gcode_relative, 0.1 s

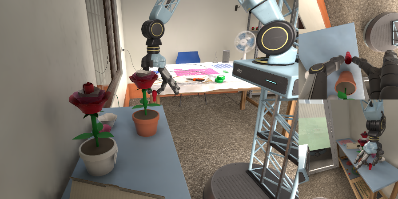R 570 -127 927, 1 0 -100, -94 34 -1, 21, tips 0 -23 175, 30 112 168, 0 21 178, -30 110 169. Camera 721 787 1213, -13 -93 -34, -99 15 -4

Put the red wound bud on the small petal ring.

G91 G1 X3.8 Y9.5 Z19.9 A0.0 B0.0 C0.0 S6.2
M100 (index) 0.0 -1.3 0.1
M100 (ring) 0.0 1.7 -1.1
